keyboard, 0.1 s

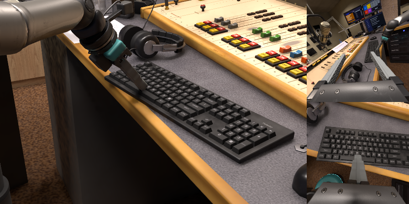R -30 356 831, 49 79 36, 58 1 -81, 0. L -209 156 1140, 81 11 -58, -58 29 -76, 80. Camera 390, 0 43 90, 100 1 0

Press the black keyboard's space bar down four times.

R> a1 f3 s1
